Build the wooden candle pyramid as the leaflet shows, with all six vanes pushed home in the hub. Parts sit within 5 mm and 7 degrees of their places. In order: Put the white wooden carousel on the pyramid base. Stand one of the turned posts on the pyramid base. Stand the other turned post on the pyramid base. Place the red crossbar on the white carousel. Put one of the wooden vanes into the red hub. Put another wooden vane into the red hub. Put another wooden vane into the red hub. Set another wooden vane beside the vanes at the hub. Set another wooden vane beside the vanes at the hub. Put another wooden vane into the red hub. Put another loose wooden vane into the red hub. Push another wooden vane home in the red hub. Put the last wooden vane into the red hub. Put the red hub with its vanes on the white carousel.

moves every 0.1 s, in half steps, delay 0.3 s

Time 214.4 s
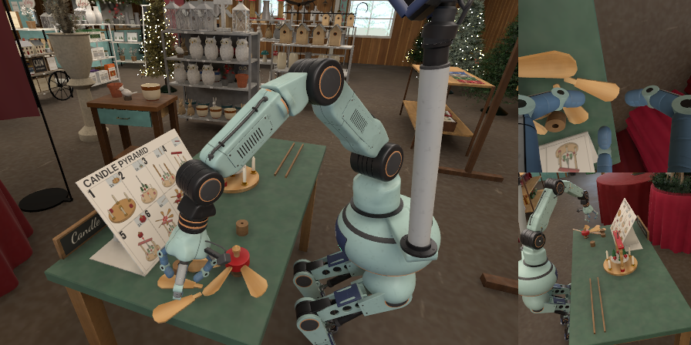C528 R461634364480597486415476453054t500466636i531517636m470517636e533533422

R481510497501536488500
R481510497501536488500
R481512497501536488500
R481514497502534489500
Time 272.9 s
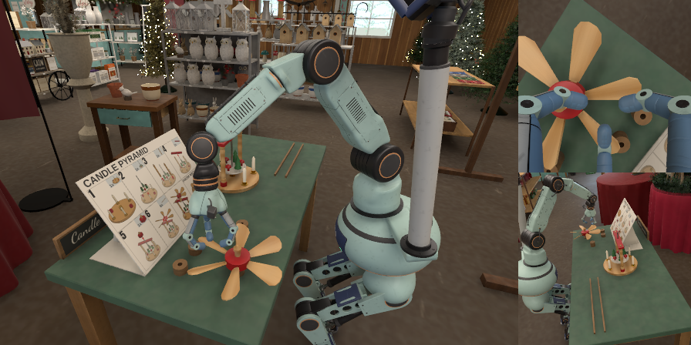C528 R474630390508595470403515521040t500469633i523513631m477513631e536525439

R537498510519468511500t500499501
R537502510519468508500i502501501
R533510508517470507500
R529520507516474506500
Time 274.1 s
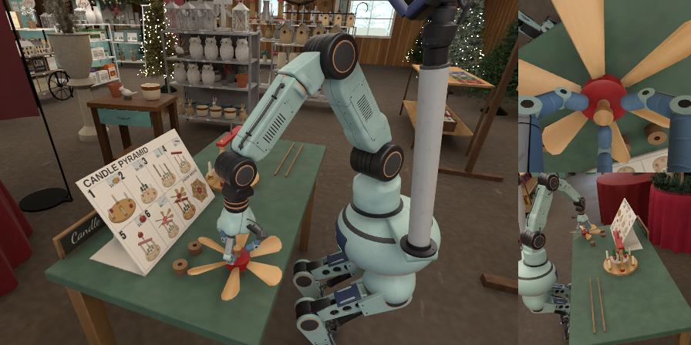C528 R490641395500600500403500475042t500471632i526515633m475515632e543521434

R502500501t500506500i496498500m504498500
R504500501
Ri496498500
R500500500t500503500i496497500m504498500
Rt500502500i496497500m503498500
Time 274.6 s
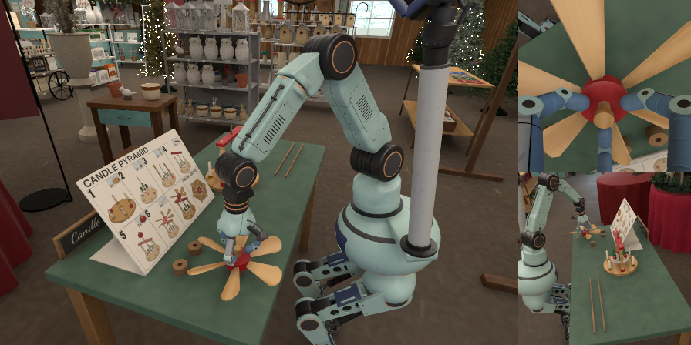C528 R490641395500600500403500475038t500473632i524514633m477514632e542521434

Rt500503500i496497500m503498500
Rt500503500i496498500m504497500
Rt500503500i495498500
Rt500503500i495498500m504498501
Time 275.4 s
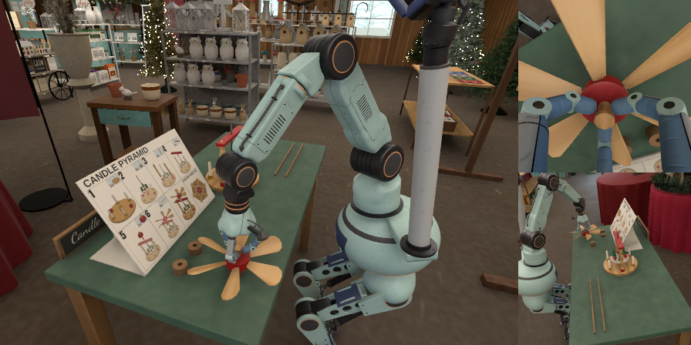C528 R490641395500600500403500475020t500481633i514509633m484509633e543521434

Rt500512490i481490483m518489484
Rt500517486i476487476m524486476
Rt500515488i478488479m523488479
hold
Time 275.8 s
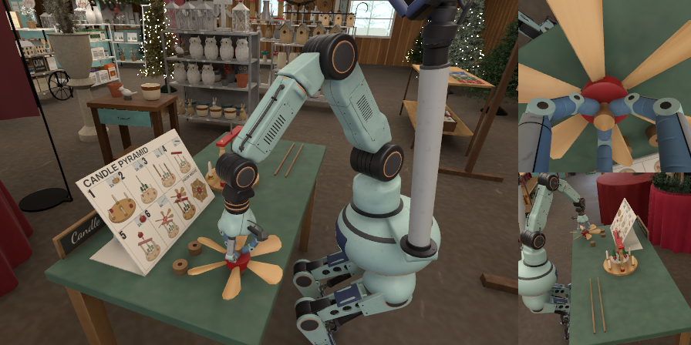C528 R490641395500600500403500475012t500485632i511506632m487507632e543521434

hold
R502476501
R502454501
R500438500
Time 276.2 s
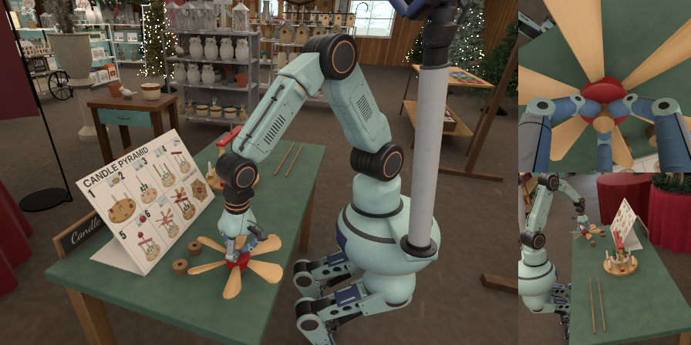C528 R490641395500600500403500475011t500486631i511506631m488507631e543521434

R499432504499502502500
R496434531496510507500
R495438562494518513500
R495446583492524516500
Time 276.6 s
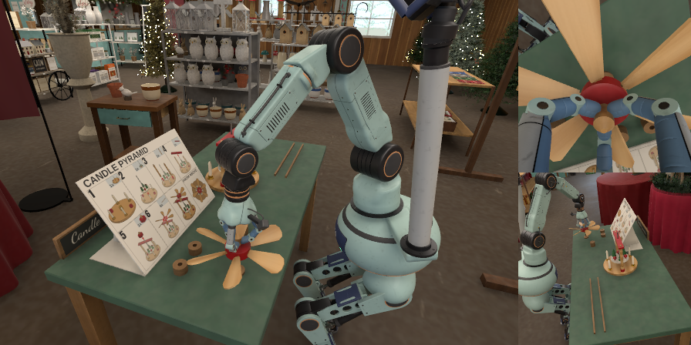C528 R490631395500600500403500475011t500486631i511506631m488507631e546518436

R492452595491528518500
R491458600493530517500
R491458600496530517500
R491458600497530515500
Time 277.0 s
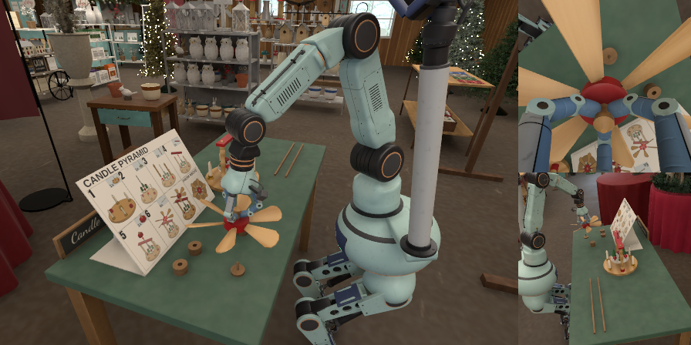C528 R489618409490599495401489490011t500486631i511506631m488507631e558511446

R490458599498530511500
R488456600498530506500
R490458599499530504500
R488458598501530503500
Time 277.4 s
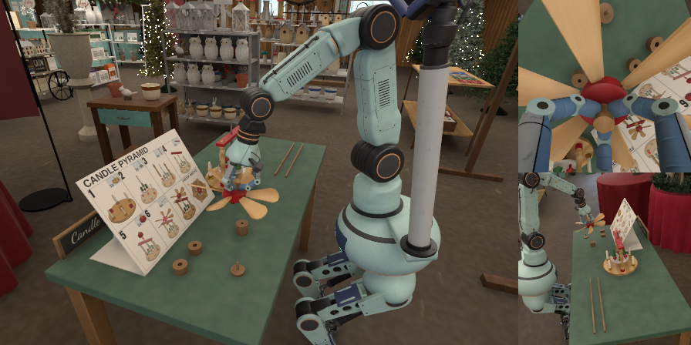C528 R486610428478597494403479510011t500486631i511506631m488507631e572506455

R487456599502530501500i477489479m523489479
R487458599501530498500
R488458600501530498500
R488458600500530500500
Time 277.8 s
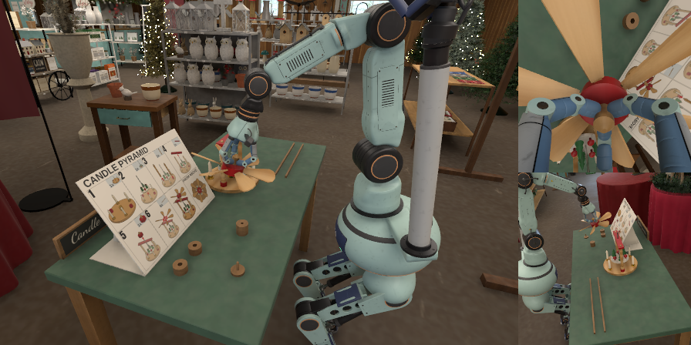C528 R483600452473596499409475534011t500486631i511506631m488507631e579504456

R488458598500530500500
R487460599499530497500
R487460599499530494500
R486464601498530489500
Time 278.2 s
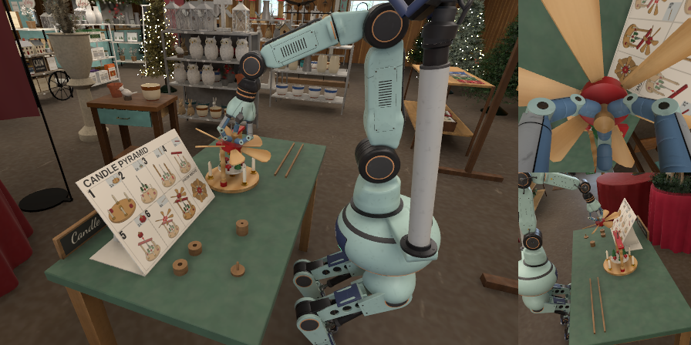C528 R481591474474596504419476554011t500486631i511506631m488507631e579504455

R486466604496530485500
R486468604494530484500
R486470601492528483500
R486474594492526480500
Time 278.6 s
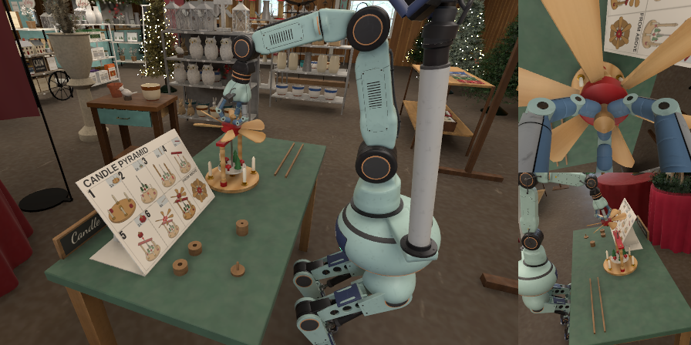C528 R478582496481598506432482571011t500487631i511506631m488507631e571506458

R486480582493524481500
R492492559494518487500
R497504537496512492500
R499516516
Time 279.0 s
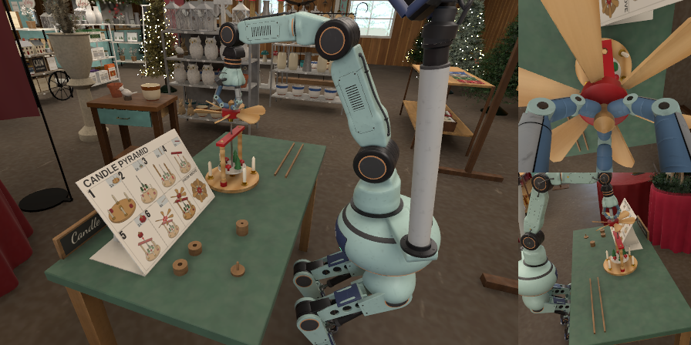C528 R476576517496600502446496584011t500487631i511506631m488507631e555513469

R498524503
R498516499
hold
R500500500
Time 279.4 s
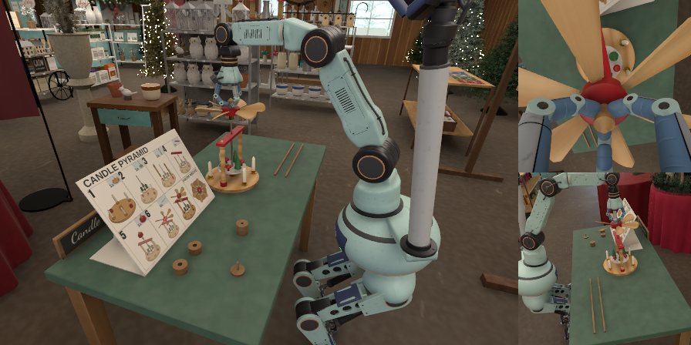C528 R475578524501600500453501588011t500487631i511506631m488507631e547519477

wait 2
R500502500500502500500
R500506500502502501500
R500508500502502501500t500514489i477490479m524489478
R500508500502502501500
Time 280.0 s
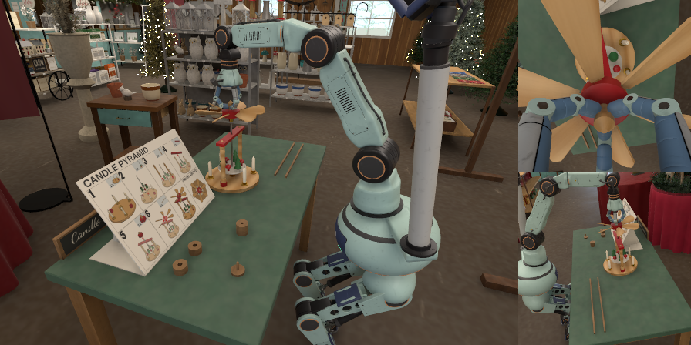C528 R475580524501600500452500588011t500487631i511506631m488507631e547519477

R500508500
R500508500
R500508500
R500510500
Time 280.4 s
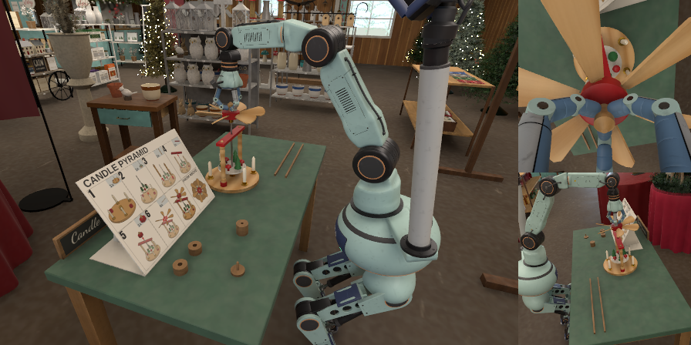C528 R475581524500600501454499589011t500487631i511506631m488507631e548518476

hold
hold
hold
R500506500
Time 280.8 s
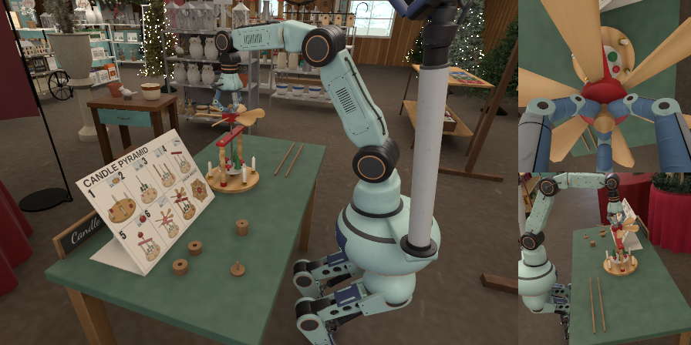C528 R475583524500600501454499589011t500487631i511506631m488507631e548518476

R500512500500502500500
R500516500
R500516500t500510492i481492485m519491484
Rt500504498i493497496m507497496
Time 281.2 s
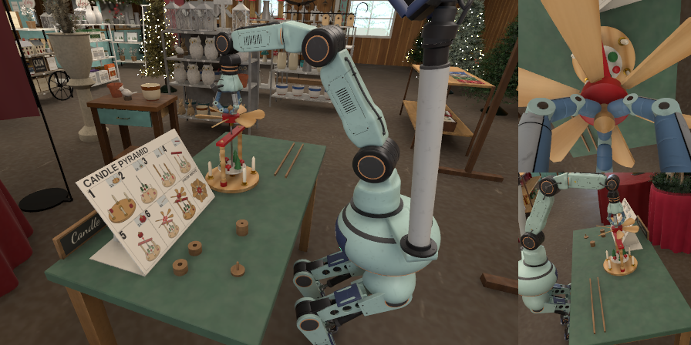C528 R475585524500600501454499589011t500487631i511506631m488507631e548518476

Rt500499500i501500500m499500500
Rt500497500i503502500m497502500
Rt500495500i504503500m496502500
Rt500491501i508505500m493504500
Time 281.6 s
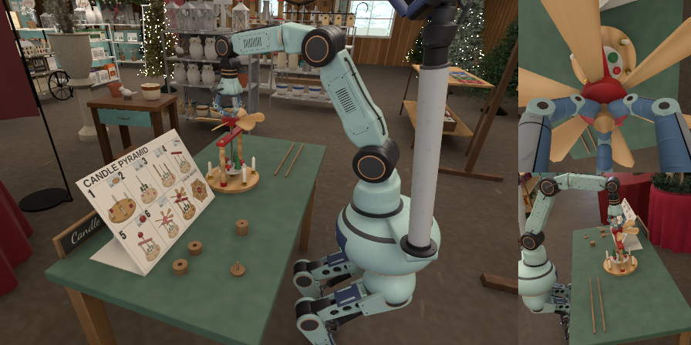C528 R475587524500600501455499589011t500486631i511506631m488507631e547518476

Ri507504501m494504501
Rt500496501
Rm498501501
hold
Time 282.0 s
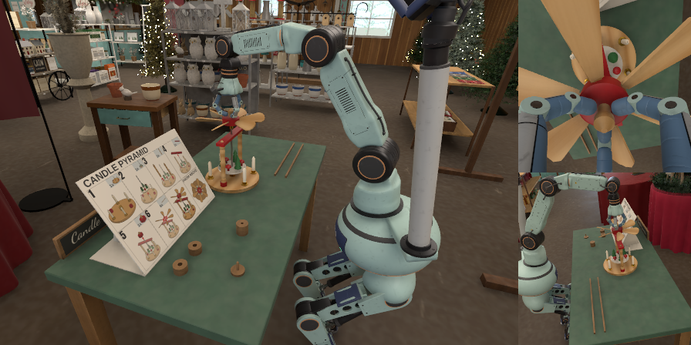C528 R475587524500600501455499589024t500479632i517510631m483510631e547518476

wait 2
R500484500t500490502i510506504m490506504
R500466500t500486509i520512514m480511514
R502456501t500478514i519511514m481511513
R504454498t500484511i513508509m487508509
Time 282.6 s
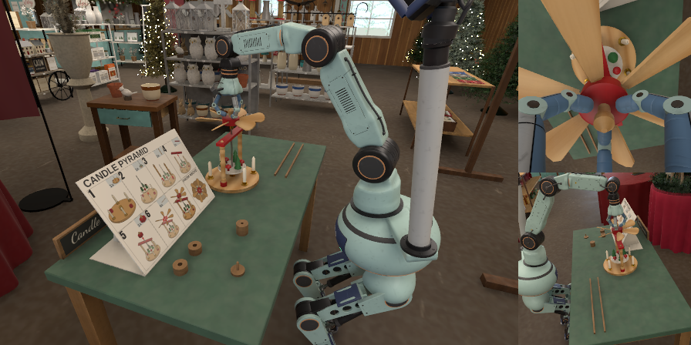C528 R475587524500600501455499589031t500477632i520511632m479512633e547518476

R516456491
R532458481
R557466466
R576478454t500498499
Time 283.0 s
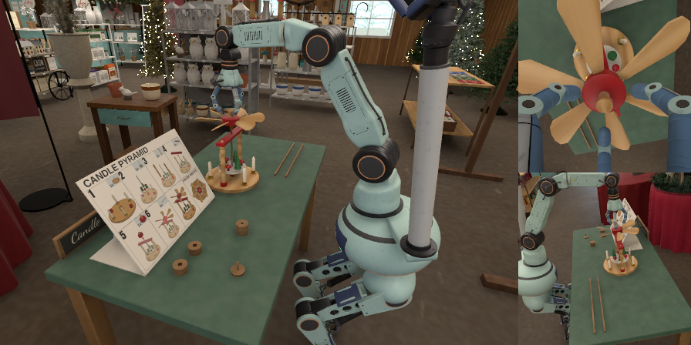C528 R475578524500600501455499589075t500456645i540523646m460523646e548518476

R585488451t500499500
R580496455
R562500464
R540500476
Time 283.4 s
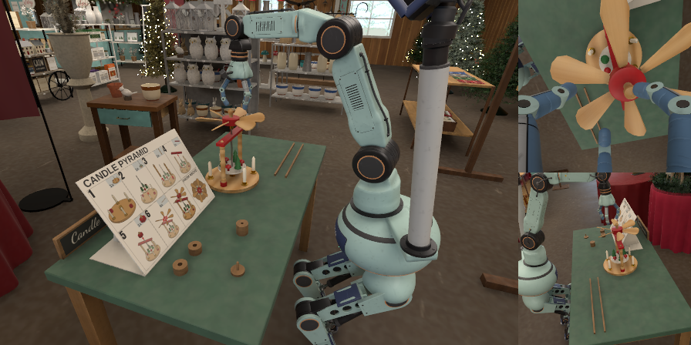C528 R486571517500600501455499589079t500453646i541524646m458524647e559511468

R518500488
R505500496
hold
hold
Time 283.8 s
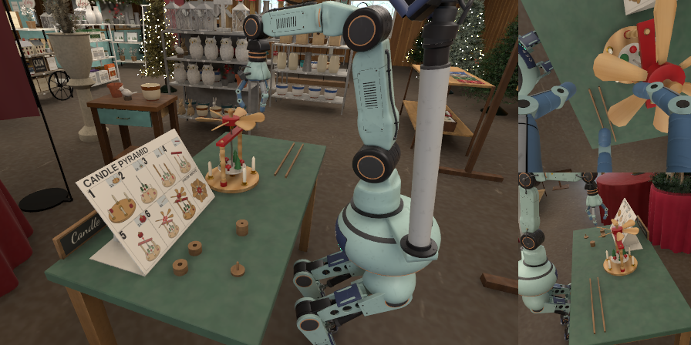C528 R499571510499600501455499589080t500452647i541524646m458524647e572506459

hold
hold
hold
hold
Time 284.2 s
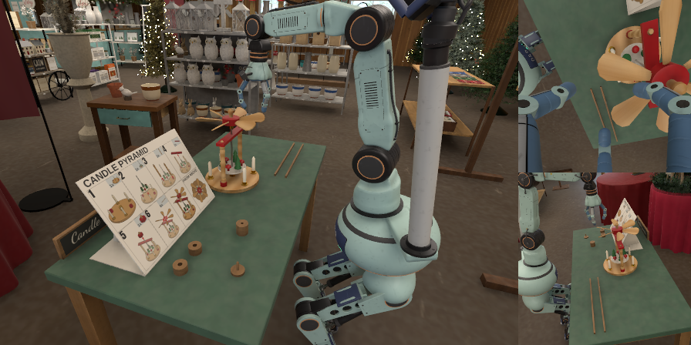C528 R501571509500600501455499589080t500452647i541524646m458524647e572506459

hold
hold
hold
hold
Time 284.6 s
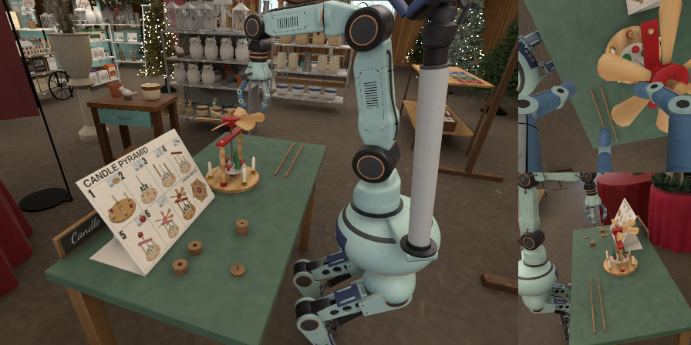C528 R501571509500600501455499589080t500452647i541524646m458524647e572506459

hold
hold
hold
hold
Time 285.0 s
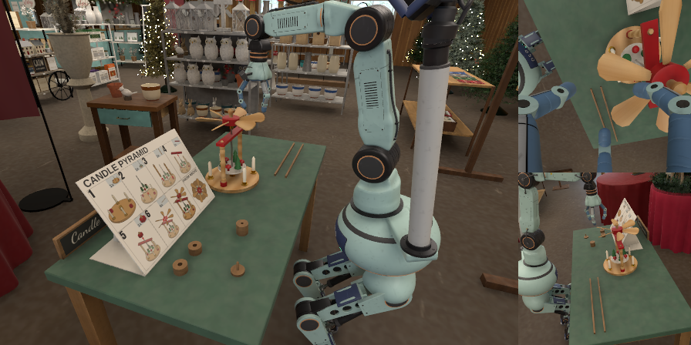C528 R501571509500600501455499589080t500452647i541524646m458524647e572506459

done
